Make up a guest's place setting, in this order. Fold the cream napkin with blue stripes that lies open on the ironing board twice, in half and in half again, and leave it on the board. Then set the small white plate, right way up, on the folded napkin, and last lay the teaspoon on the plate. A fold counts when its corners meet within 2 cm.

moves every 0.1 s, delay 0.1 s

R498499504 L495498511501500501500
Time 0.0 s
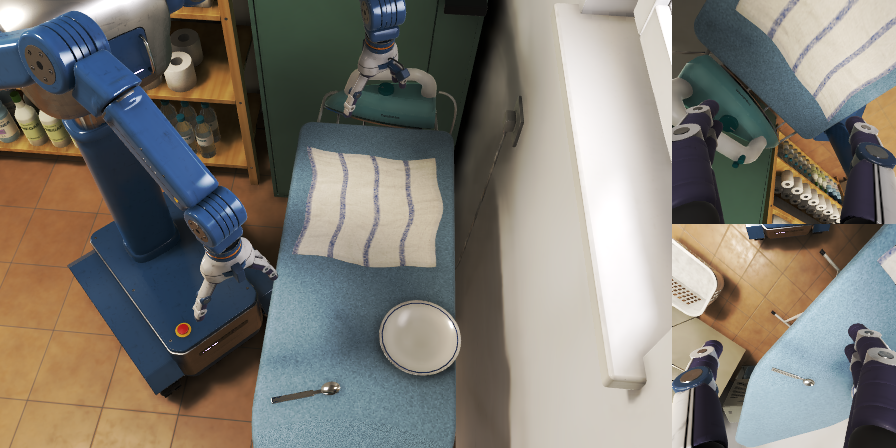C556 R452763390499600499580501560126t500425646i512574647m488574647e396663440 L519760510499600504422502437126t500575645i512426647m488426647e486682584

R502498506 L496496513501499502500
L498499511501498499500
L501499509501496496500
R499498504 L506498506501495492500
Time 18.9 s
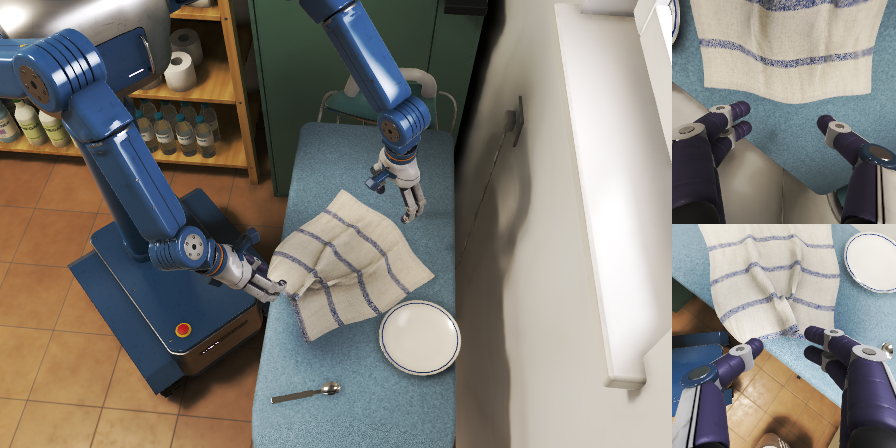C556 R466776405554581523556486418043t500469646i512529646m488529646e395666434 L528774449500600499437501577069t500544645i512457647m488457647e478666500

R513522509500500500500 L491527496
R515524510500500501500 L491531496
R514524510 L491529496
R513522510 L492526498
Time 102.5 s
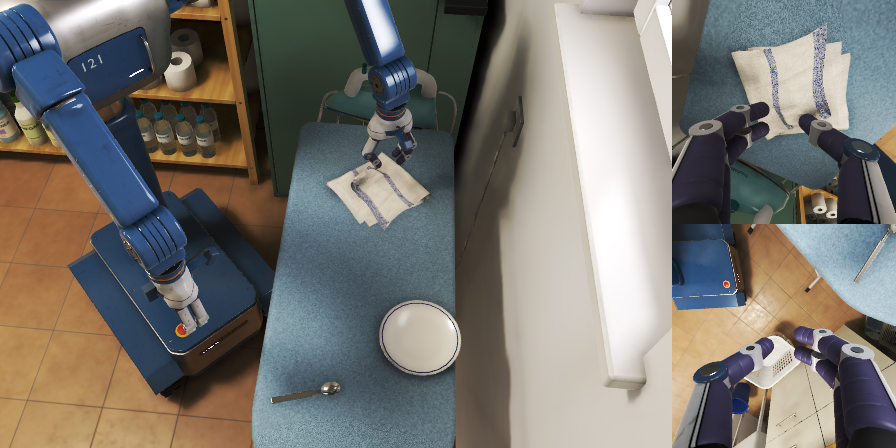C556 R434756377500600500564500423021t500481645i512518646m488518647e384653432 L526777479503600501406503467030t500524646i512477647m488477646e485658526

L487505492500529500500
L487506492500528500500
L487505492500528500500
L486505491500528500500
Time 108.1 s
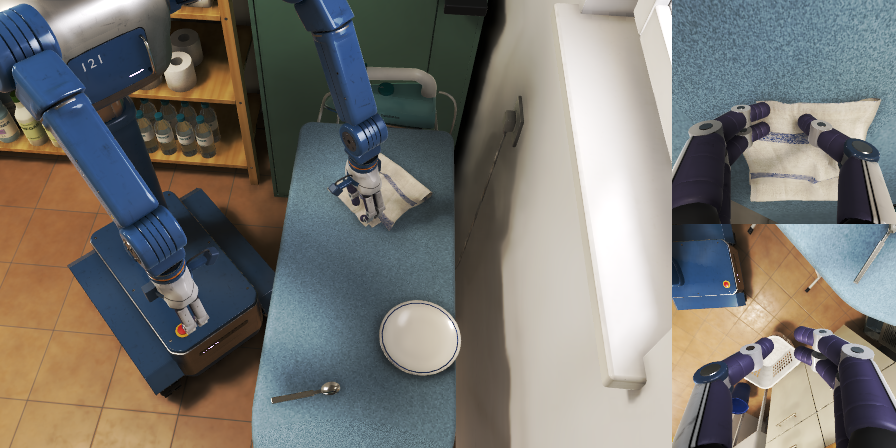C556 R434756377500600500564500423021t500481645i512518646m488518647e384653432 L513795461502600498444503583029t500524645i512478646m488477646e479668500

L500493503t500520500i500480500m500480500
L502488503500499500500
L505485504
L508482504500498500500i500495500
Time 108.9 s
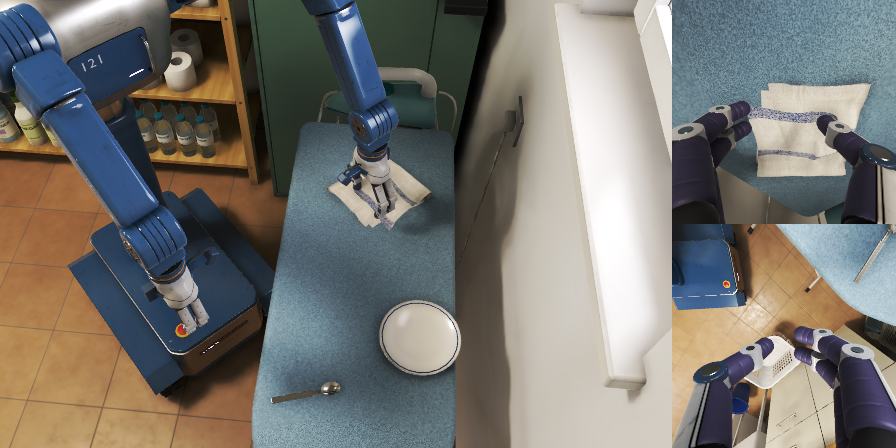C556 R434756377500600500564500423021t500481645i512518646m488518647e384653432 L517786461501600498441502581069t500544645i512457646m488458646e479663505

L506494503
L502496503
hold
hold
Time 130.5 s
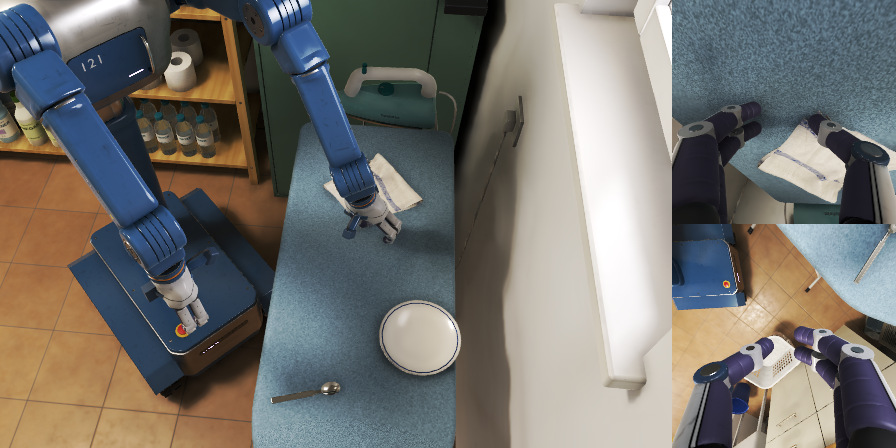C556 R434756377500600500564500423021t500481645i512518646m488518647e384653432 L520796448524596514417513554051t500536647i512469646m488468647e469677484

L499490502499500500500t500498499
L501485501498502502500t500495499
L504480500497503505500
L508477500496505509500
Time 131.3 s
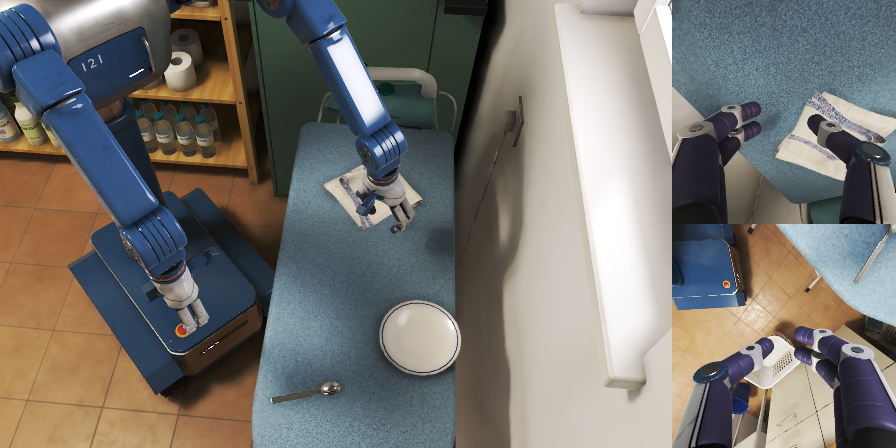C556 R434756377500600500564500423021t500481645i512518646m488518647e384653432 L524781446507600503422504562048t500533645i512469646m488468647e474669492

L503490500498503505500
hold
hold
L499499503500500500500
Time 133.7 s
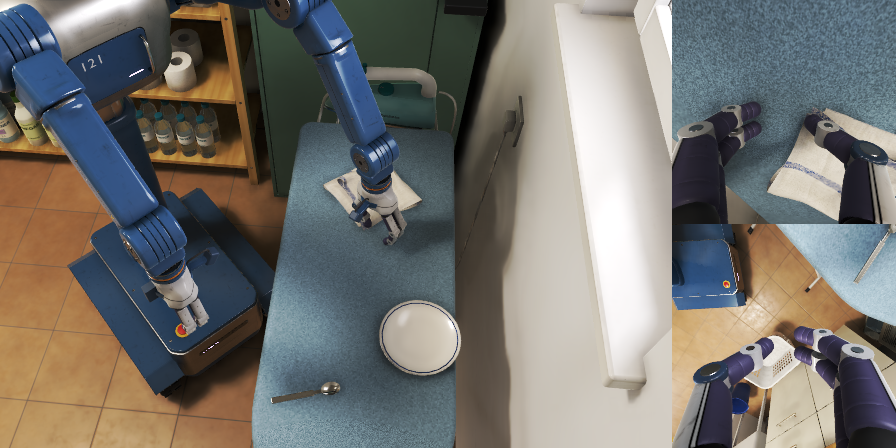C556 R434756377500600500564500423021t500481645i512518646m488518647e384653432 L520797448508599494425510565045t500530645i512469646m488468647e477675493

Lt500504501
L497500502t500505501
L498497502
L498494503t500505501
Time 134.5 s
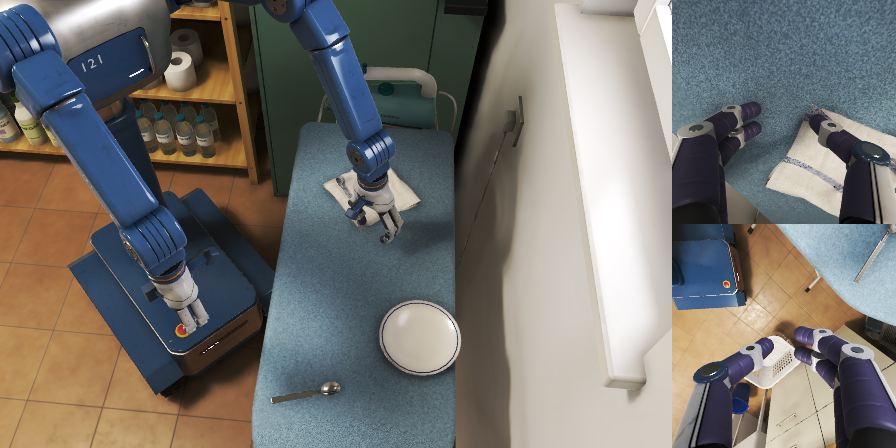C556 R434756377500600500564500423021t500481645i512518646m488518647e384653432 L519793447508600494424510565049t500534646i512469646m488468647e476672493

L501479494502500502500
L502475491502500502500
L503473488502500502500
L502475487503499503500
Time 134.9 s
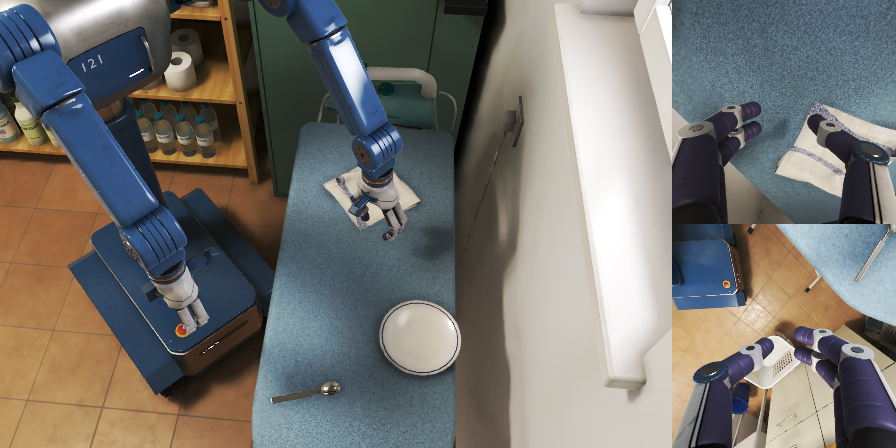C556 R434756377500600500564500423021t500481645i512518646m488518647e384653432 L520785443505600496424506565048t500534646i512469646m488468647e474669493

L502478488503499503500
L501482491502500502500
L501487494501500502500
L500491497
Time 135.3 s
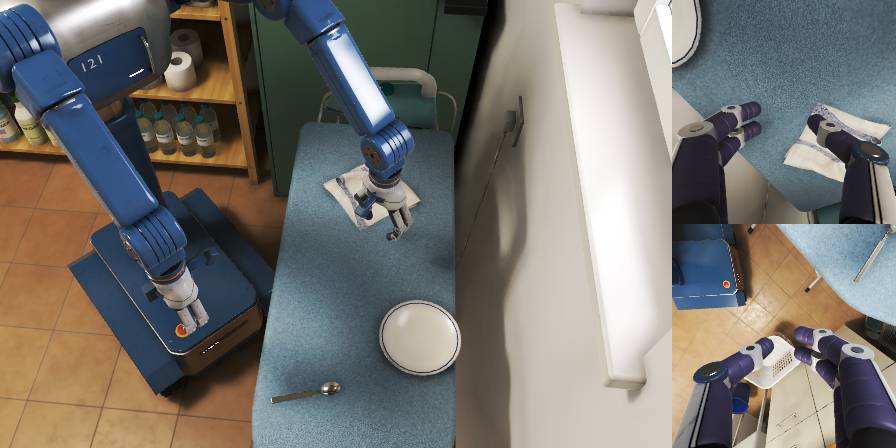C556 R434756377500600500564500423021t500481645i512518646m488518647e384653432 L522776437500600500424500565048t500534646i512469646m488468647e472670491

hold
hold
hold
L498505506499500499500
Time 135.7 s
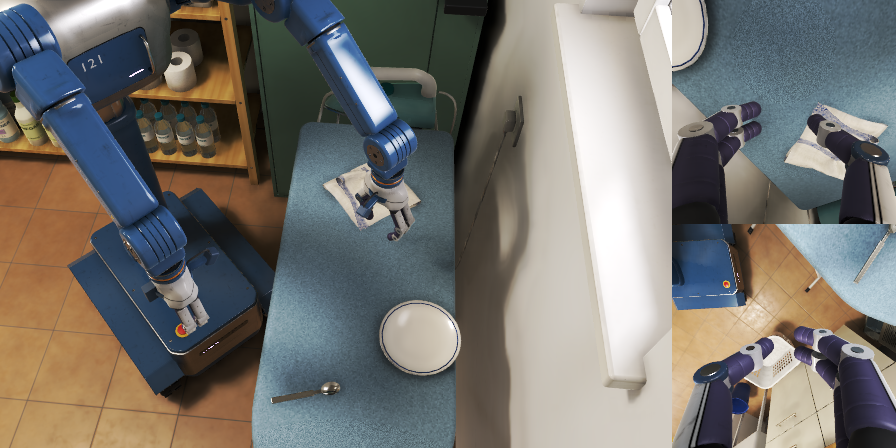C556 R434756377500600500564500423021t500481645i512518646m488518647e384653432 L522775437500600500424500565048t500534646i512469646m488468647e472670490

L498513510499500498500
L498522514498500497500
L497529517497500496500
L497530518497500496500
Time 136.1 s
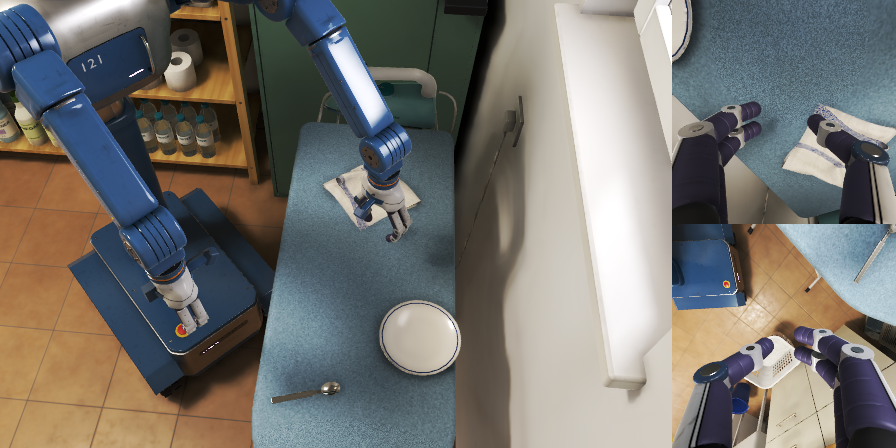C556 R434756377500600500564500423021t500481645i512518646m488518647e384653432 L521782440503600498424504565048t500534646i512469646m488468647e473670491

L497529517497500496500
L498524513498500497500
L498519509
L499511504499500499500
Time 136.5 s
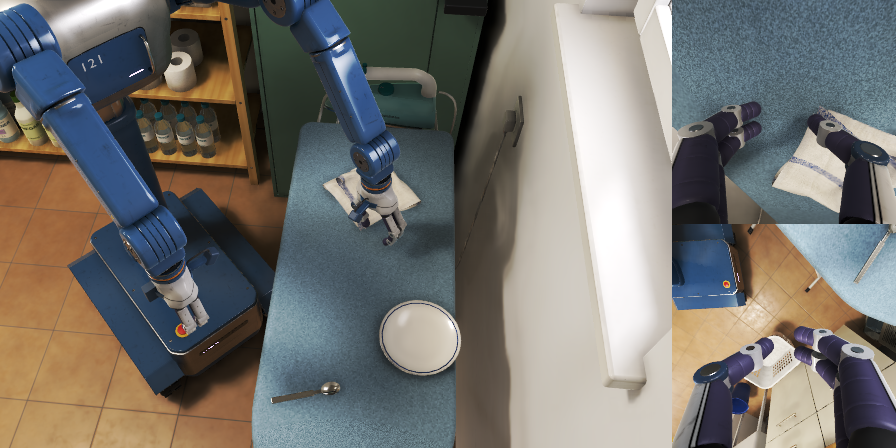C556 R434756377500600500564500423021t500481645i512518646m488518647e384653432 L521795446507600494424510565048t500534646i512469646m488468647e476675492

L499506503
L499502502
hold
L497500503
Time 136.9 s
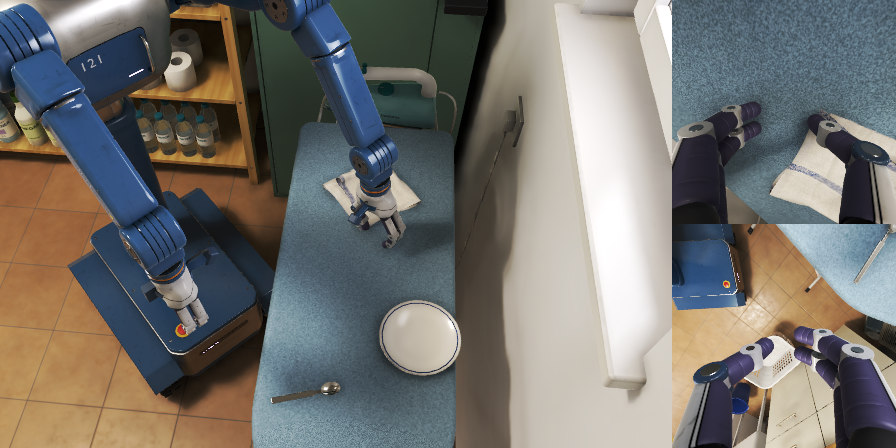C556 R434756377500600500564500423021t500481645i512518646m488518647e384653432 L521797446508599493425510565048t500533646i512469646m488468647e477676492

L496500504
L494500505
L492500506t500501500
Lt500502500
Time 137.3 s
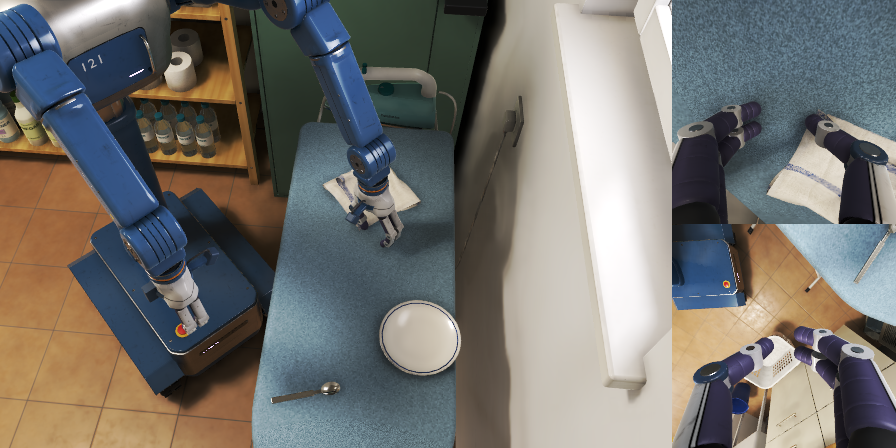C556 R434756377500600500564500423021t500481645i512518646m488518647e384653432 L519797447508599493425510565045t500531645i512469646m488468647e476674492

L497499504t500503500
L498496503t500504500
L499493503
L500491502t500501500
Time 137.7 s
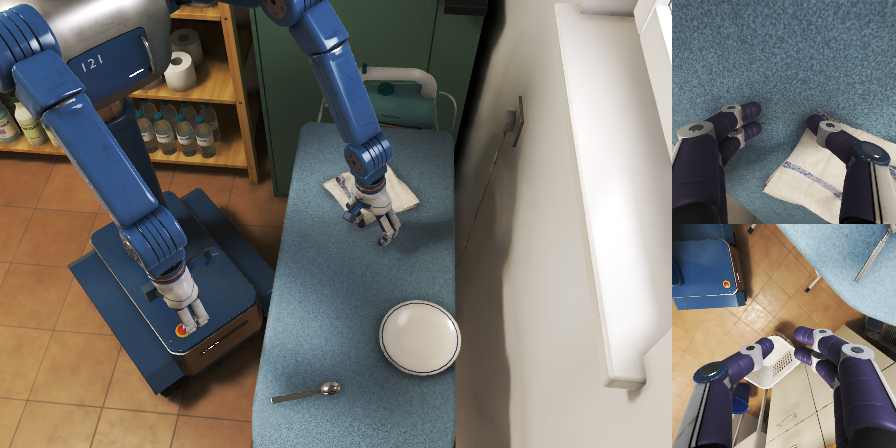C556 R434756377500600500564500423021t500481645i512518646m488518647e384653432 L518796447508599493425510565048t500533645i512469646m488468647e476674492

L500490501
L499488498501500500500
L498484494501500501500t500499500
L499479489502499502500
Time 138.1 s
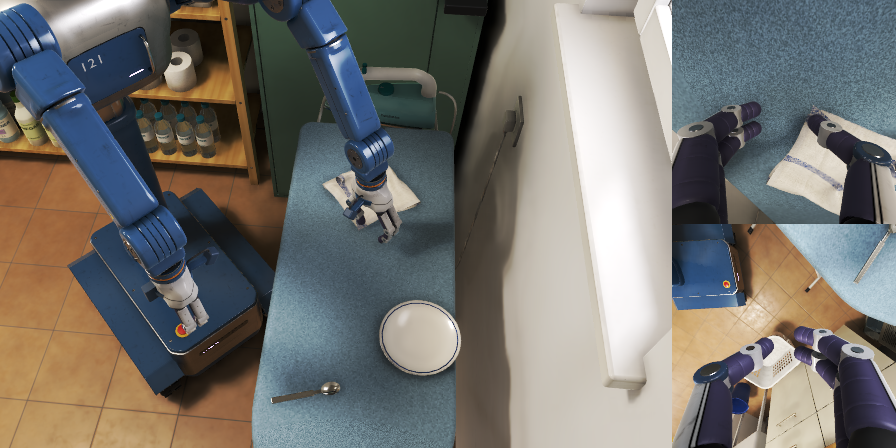C556 R434756377500600500564500423021t500481645i512518646m488518647e384653432 L518791445507600494425509565048t500534645i512469646m488468647e475671493

L499476485502499502500
L498475481502500502500
L497475479503500503500
L497479482503500503500
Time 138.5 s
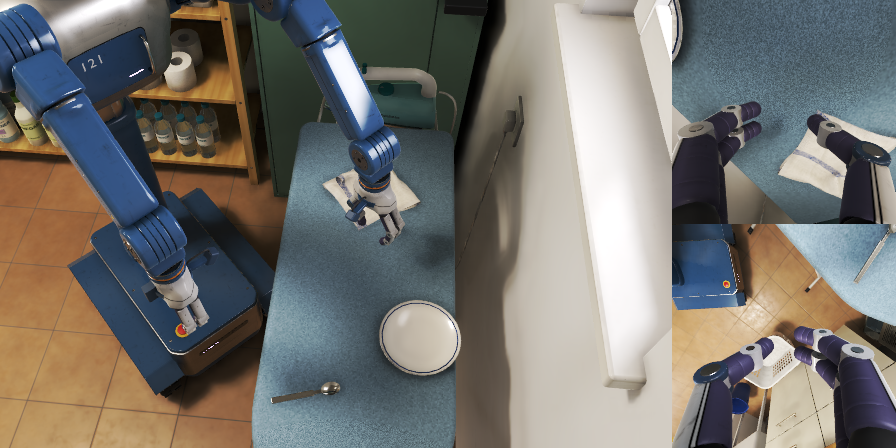C556 R434756377500600500564500423021t500481645i512518646m488518647e384653432 L518781437503600498424504565048t500533645i512469646m488468647e471670489

L498483486502500503500
L498488491501500502500
L497493496501500501500
hold
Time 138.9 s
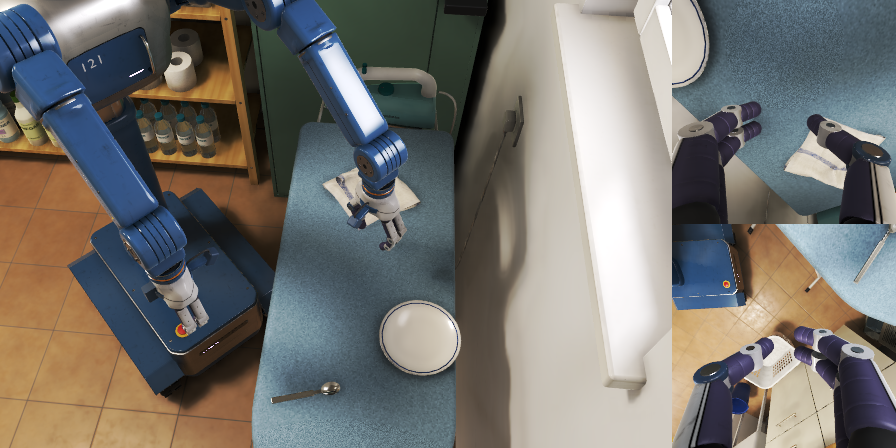C556 R434756377500600500564500423021t500481645i512518646m488518647e384653432 L518776431500600500424500565048t500533645i512469646m488468647e470671487

hold
L497500504
hold
Lt500495500i500506500m500506500
L498499502499497500500t500489500i500512500m500512500
L499496499497494499500t500489500m500512500
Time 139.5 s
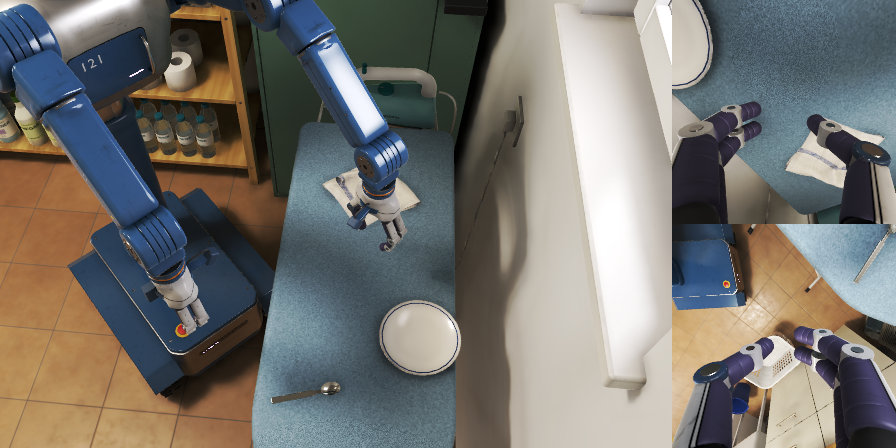C556 R434756377500600500564500423021t500481645i512518646m488518647e384653432 L518775431500600500424500565046t500532645i512469646m488469647e469672487

L500493495495490498500t500498500i500501500m500501500
L501490492494486498500t500492498i500506498m500507498
L503486487492482497500t500496500i500504500m500503500
L504483484489479496500t500490497i500508498m500509498
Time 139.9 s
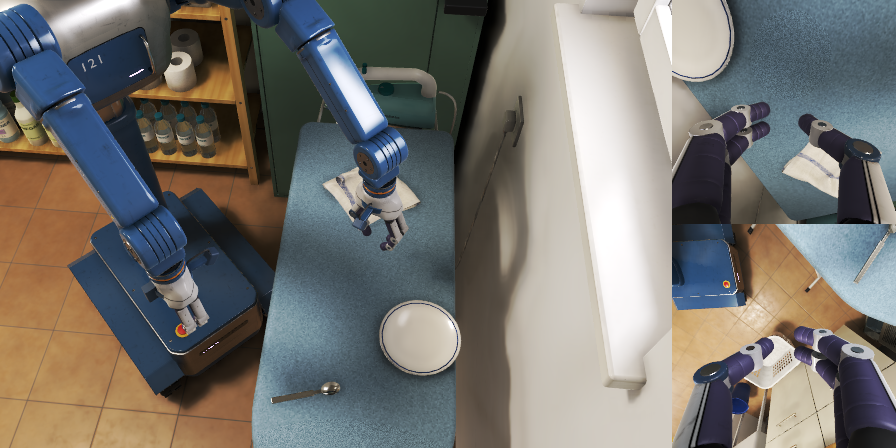C556 R434756377500600500564500423021t500481645i512518646m488518647e384653432 L519772426504600493414507550026t500522644i512479646m488479646e468669487

L504483482488477495500t500482493i500515496m500515495
L505482482489477495500t500497499i500502499m500503499
L505482482489477496500t500491497i500507498m500507498
L505482481488477496500t500510505i500492503m500492503
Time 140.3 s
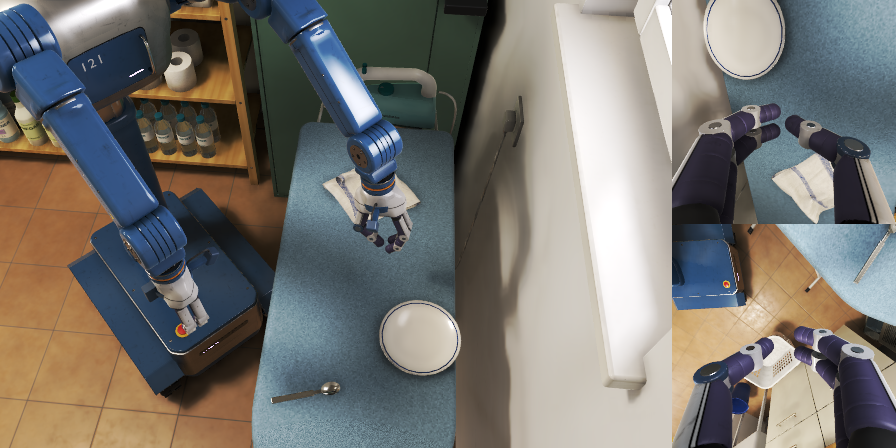C556 R434756377500600500564500423021t500481645i512518646m488518647e384653432 L522766419514597481404517521002t500509640i512489643m488490643e466666487

L504483481488476495500t500509504
L504483482488476495500i500493503
L504482481488477496500
L504483481489477496500
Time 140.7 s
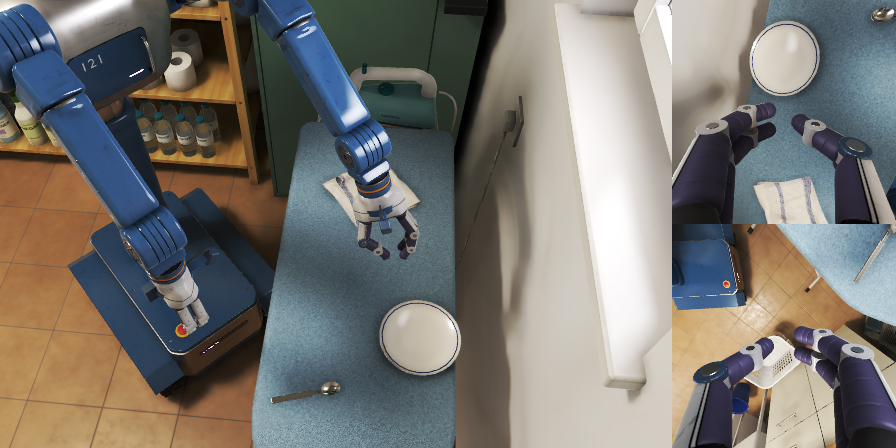C556 R434756377500600500564500423021t500481645i512518646m488518647e384653432 L526758408530591471406524478019t500518645i512482646m488483646e460663485

L503485482489477496500
L503486484489477496500
L501488487491480496500
L500491490493483497500
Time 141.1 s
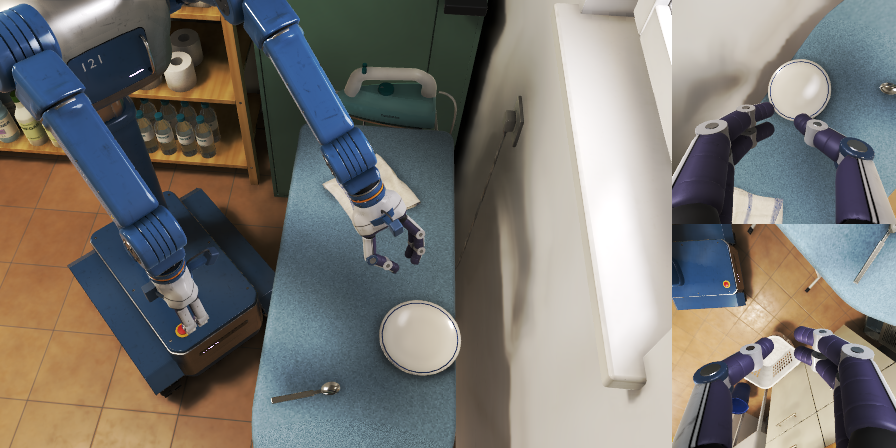C556 R434756377500600500564500423021t500481645i512518646m488518647e384653432 L528752401543585470418524448020t500519645i512482647m488482646e457665481

L499495495495487498500
L498498500497492499500
L497502504499496500500
hold
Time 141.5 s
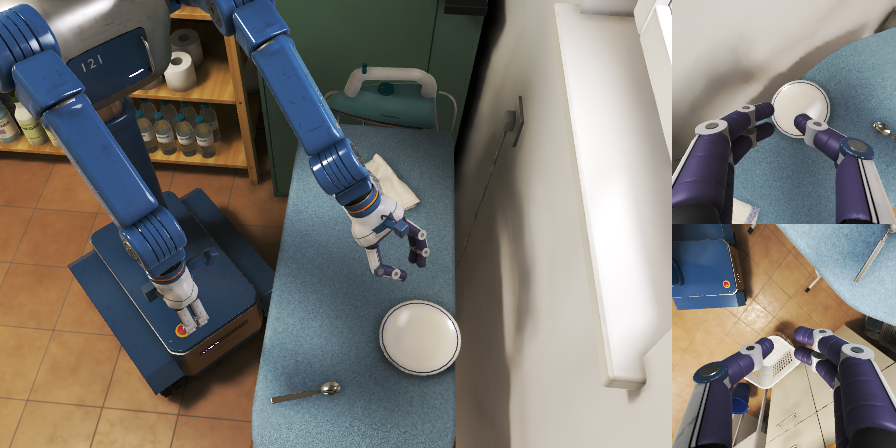C556 R434756377500600500564500423021t500481645i512518646m488518647e384653432 L530748395552581472431521431020t500519645i512482647m488482646e455668478

hold
hold
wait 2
L495505509
hold
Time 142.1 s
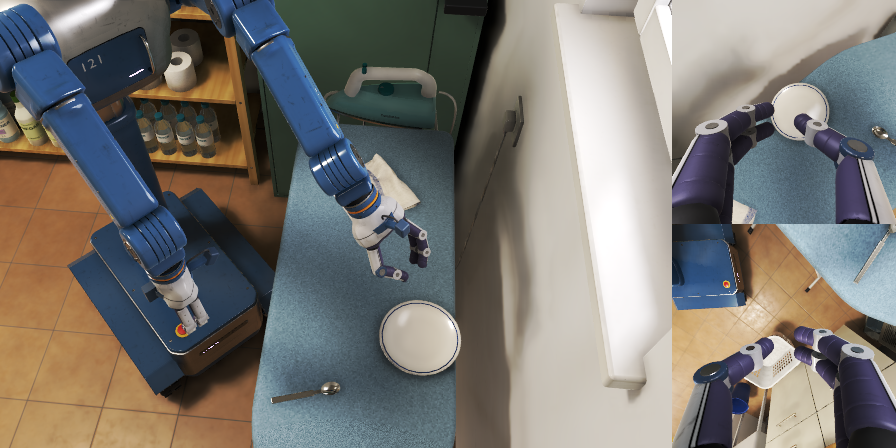C556 R434756377500600500564500423021t500481645i512518646m488518647e384653432 L530747395552580472431521430020t500519645i512482647m488482646e455668478

hold
hold
R499500503 L495508508
R499505503e507528485 L495512507e511538491
R499513502e507536485 L495519507e511545492
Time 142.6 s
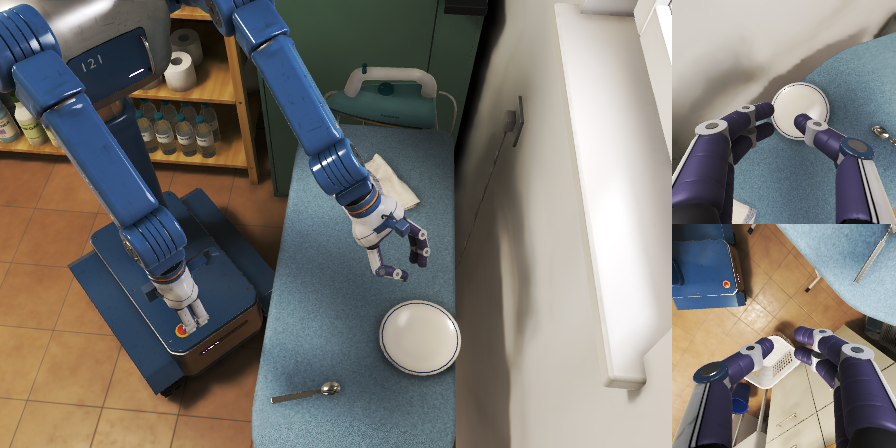C556 R434757377500600500564500423021t500481645i512518646m488518647e384653432 L530748395552580472431521430020t500519645i512482647m488482646e455668478

R499519502e507541484 L495525507e511551492
R499524502e508544484 L496529506501500500500e511553491
R499524502e508544484 L496528506e511553492
R499523502e507543485 L496527506e511553492
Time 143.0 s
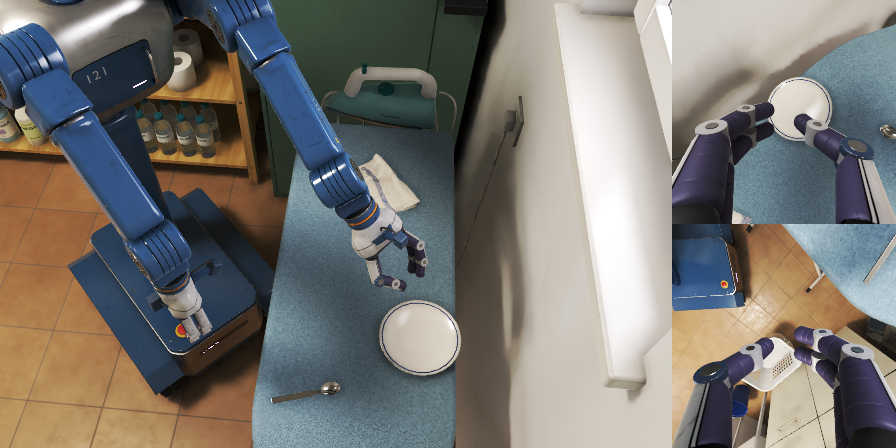C556 R434766377500600500564500423021t500481645i512518646m488518647e384661432 L530757395553580472431521430020t500519645i512482647m488482646e455676478

R499519503e506541486 L496522506e511551492
R499517503e506540486 L496520506e510549493
R499517503e506540486 L496521506e510549493
R499518502e506540486 L496522506e510549493
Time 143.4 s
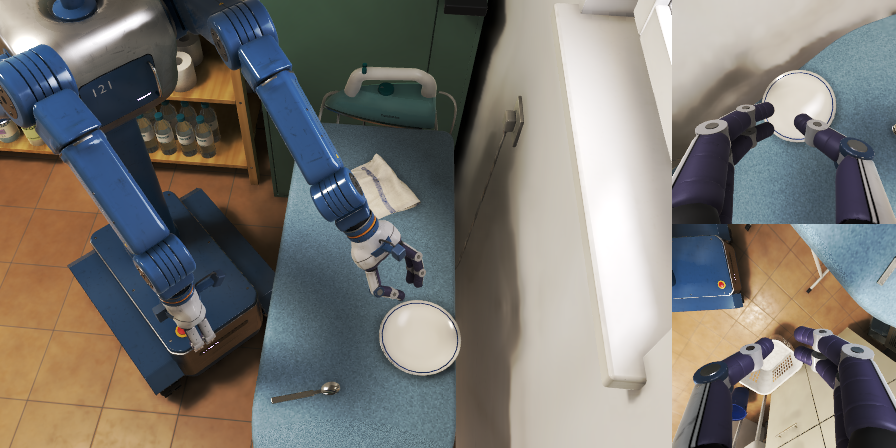C556 R434775377500600500564500423021t500481645i512518646m488518647e384670431 L530766395553580472431521430020t500519645i512482647m488482646e455685478

R499518502e506540486 L497521505500500500500e510549493
R499519502e506541486 L497522505e510550493
R499521502e506542486 L497522505e510551493
R499518502e506540486 L497518504e510549493
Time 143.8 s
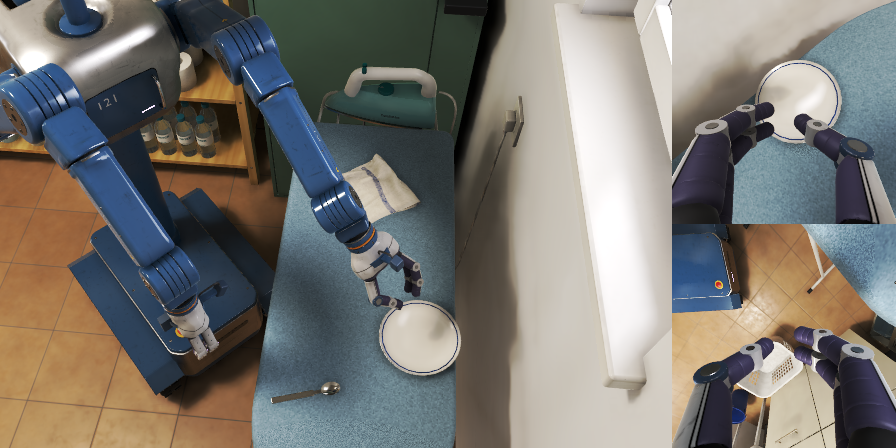C556 R434784377500600500564500423021t500481645i512518646m488518647e384679431 L530775395553580472431521430020t500519645i512482647m488482646e455694478

R499512503e505537488 L497513503e509546493
R499504503
hold
R499499502
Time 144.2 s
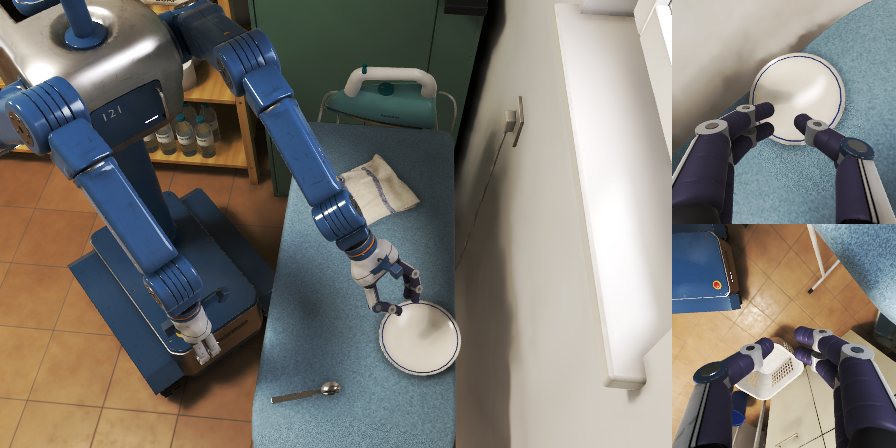C556 R434788377500600500564500423021t500481645i512518646m488518647e384686432 L530779395553580472431521430020t500519645i512482647m488482646e455701478

L496502505
R499500502
hold
L498505503
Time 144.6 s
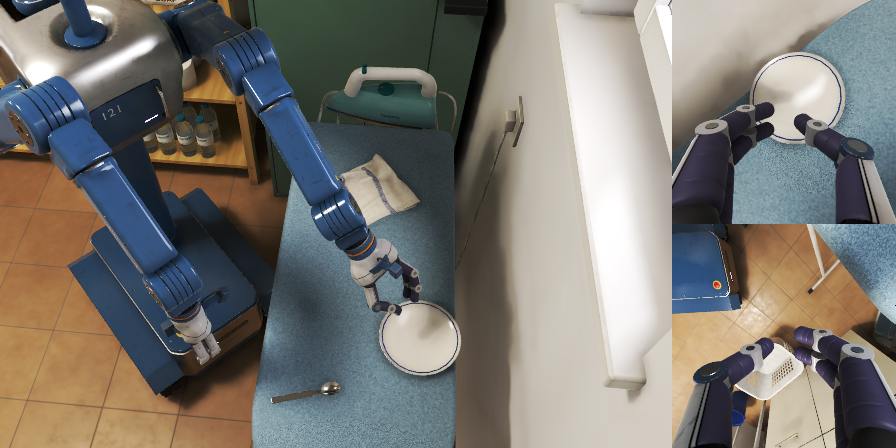C556 R434789377500600500564500423021t500481645i512518646m488518647e384686432 L530780395552580472431521430020t500519645i512482647m488482646e455701478

L499512503
L500522502501500501500
L501529501502500502500
L500531502
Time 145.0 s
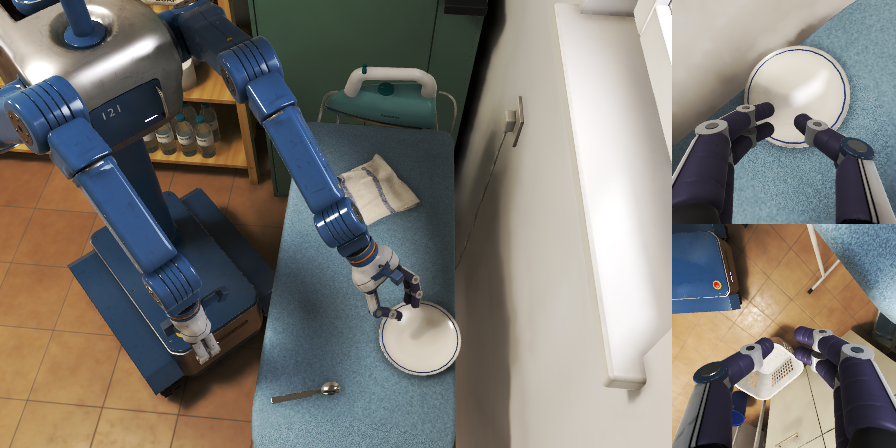C556 R434789377500600500564500423021t500481645i512518646m488518647e384686432 L531788394551581473431521431020t500519645i512482647m488482646e457708476

L499529504502500501500
L496524506
L494519509
L493515511
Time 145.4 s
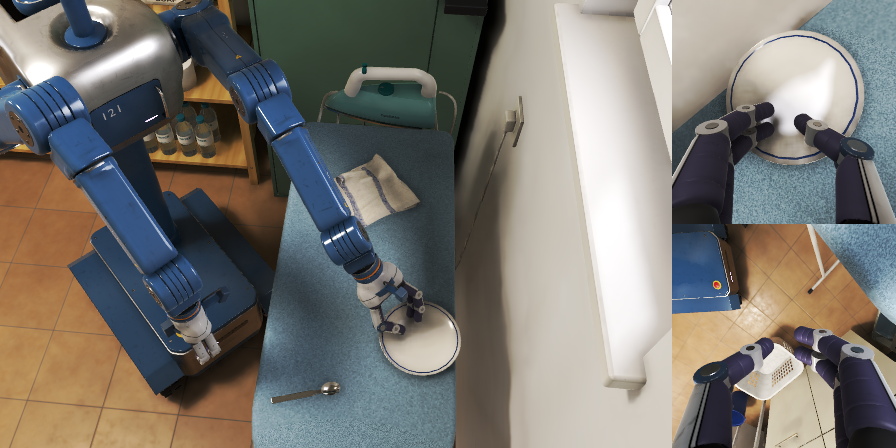C556 R434789377500600500564500423021t500481645i512518646m488518647e384686432 L533795392551582473431521431020t500519645i512482647m488482646e459716475

L493514512502500501500
L491514514504500503500
L489513517505500505500
L486513521507501507500
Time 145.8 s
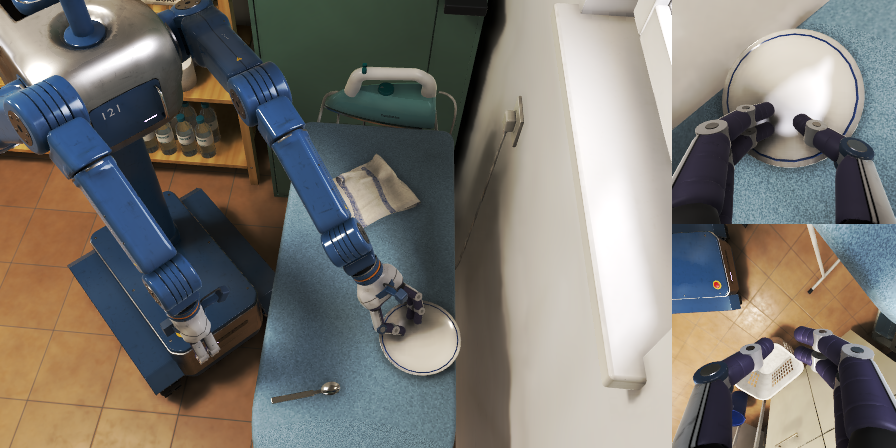C556 R434789377500600500564500423021t500481645i512518646m488518647e384686432 L532796392550583474430520431019t500518645i512482647m488482646e460717475

L482513525508502509500t500502501
L479514530510502512500
L476513533511502515500t500503502m500499501
L475512534511502515500
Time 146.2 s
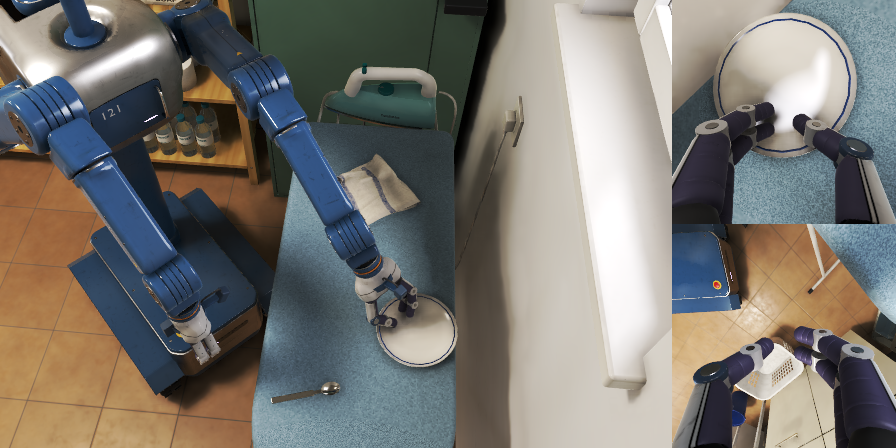C556 R434789377500600500564500423021t500481645i512518646m488518647e384686432 L527796398537591480426516435019t500518645i512482647m488483646e461713476

L474512534511502514500
L474510533510502512500t500503501
L475508532508501510500
L476505530506501507500
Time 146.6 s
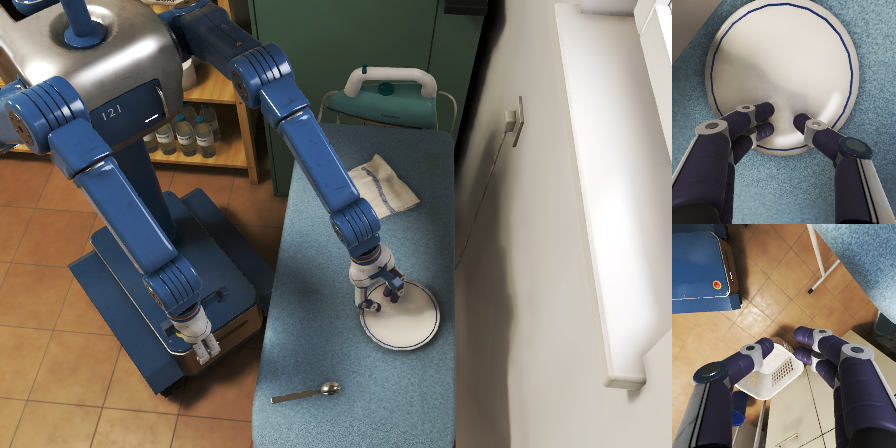C556 R434789377500600500564500423021t500481645i512518646m488518647e384686432 L520796407523597488422510438020t500519646i512482647m488482647e460707479

L476505529505500505500
L475505529
L477505527502500502500
L478504525
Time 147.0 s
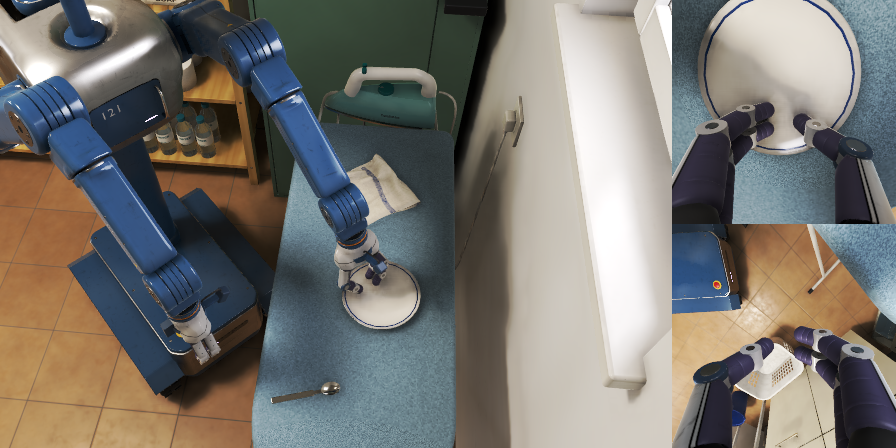C556 R434789377500600500564500423021t500481645i512518646m488518647e384686431 L511796417519598491422509438019t500518645i512482647m488482647e456696482

L479504525t500504501
L481504523
L483504519
L487504515m500500499
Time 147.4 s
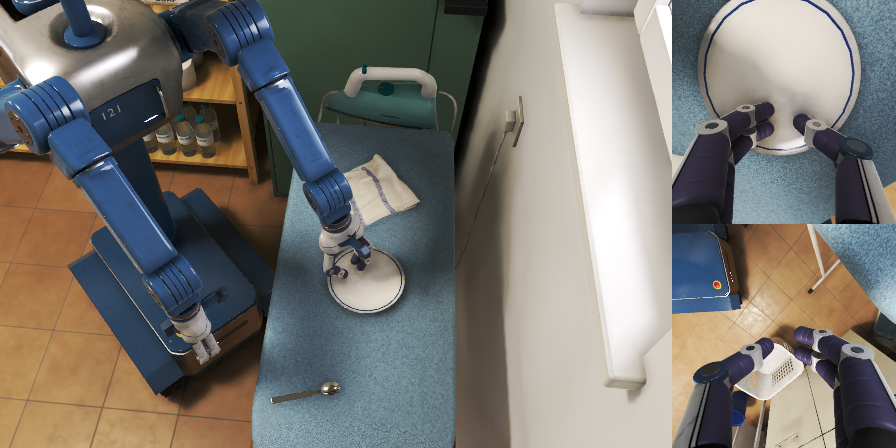C556 R434789377500600500564500423021t500481645i512518646m488518647e384686431 L504796425519598491422509438019t500518645i512482647m488482647e451688485

L490504511t500505501
L494504507
Lm500499500
Lt500505502
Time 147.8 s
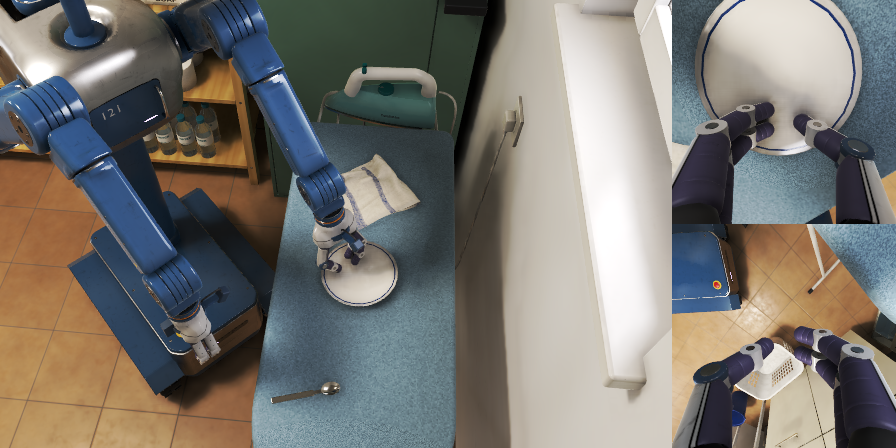C556 R434789377500600500564500423021t500481645i512518646m488518647e384686432 L502796427519598491422509438020t500519645i512482647m488482646e450686485

Lt500504502i500501500
Lt500498500i500504499m500502500
L497500504t500493498i500507498m500506499
L497496503t500491497i500508497m500507498
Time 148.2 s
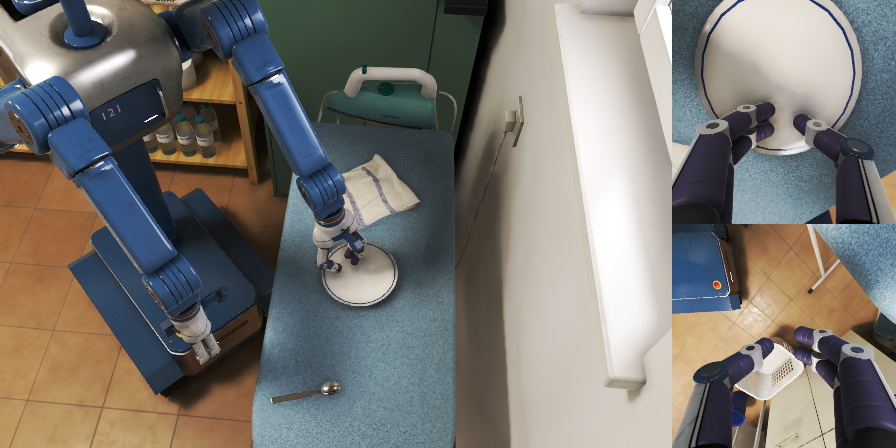C556 R434789377500600500564500423021t500481645i512518646m488518647e384686432 L502796427518598491422509438015t500516644i512485646m488484646e450686485

L499489500t500494499i500504499m500505499
L502482497501500502500t500506502i500494501m500496501
L506478493502500504500i500493502m500494502
L511477488502499506500
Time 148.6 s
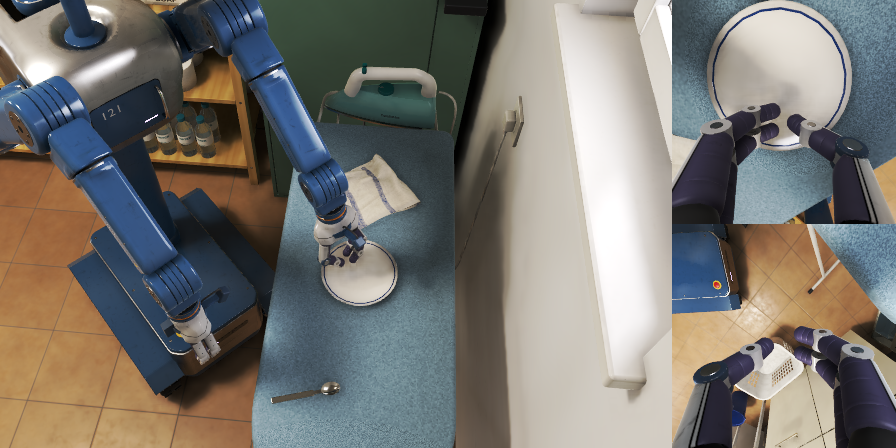C556 R434789377500600500564500423021t500481645i512518646m488518647e384686432 L504790426515599493422508438015t500516644i512485646m488485646e451686486

L509485491501499505500
L503494497
hold
L497498501500500500500
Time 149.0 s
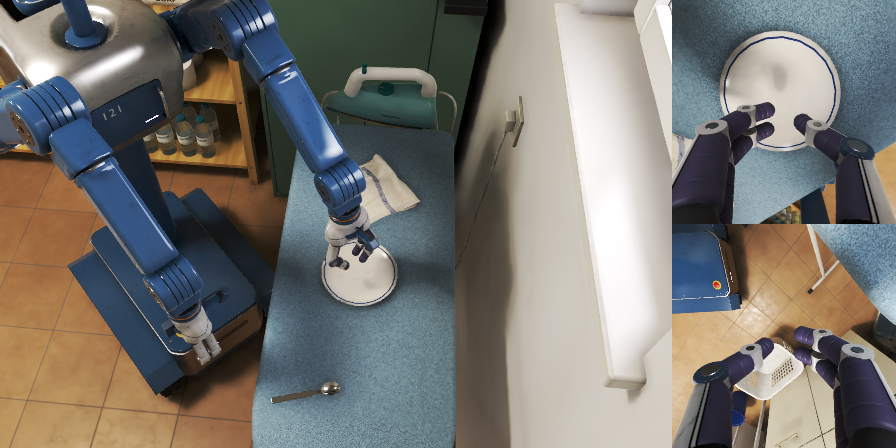C556 R434789377500600500564500423021t500481645i512518646m488518647e384686432 L506787423511599495422505438020t500519645i512483646m488482647e454688486

hold
hold
R499499502 L505494496501499503500
L510488490502499506500
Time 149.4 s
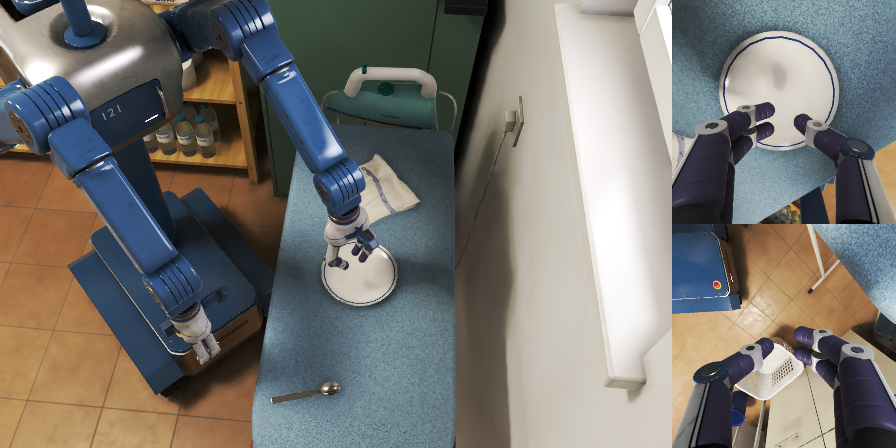C556 R434789377500600500564500423021t500481645i512518646m488518647e384686432 L506786422510599495422505437020t500519645i512483646m488482647e454688486

L509489491502499506500
L506494494501499504500
L501498499501500502500
hold
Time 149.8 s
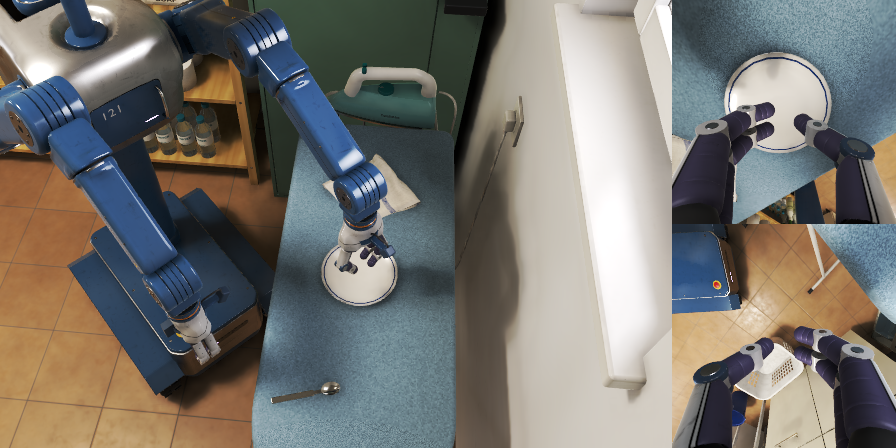C556 R434789377500600500564500423021t500481645i512518646m488518647e384686432 L511783418502600498423501436020t500519645i512482646m488482647e460696484

L497498503
hold
Li500499500m500499500
Lt500513503i500487503m500487503
